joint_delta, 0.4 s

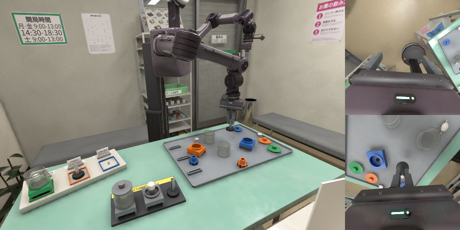R joints 86 53 -104 107 -74 -8 69, 433 -228 110, 1 0 -100, -97 25 -1, 11. L joints 145 43 -137 100 -80 36 134, 482 285 376, 0 0 -100, 0 -100 0, 110. Torso joints 844. Base. Camera 465 -1060 452, -37 86 -35, 93 38 -5

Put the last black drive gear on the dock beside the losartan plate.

R491701492644502465445496 L499499500499500500500500 B500500500
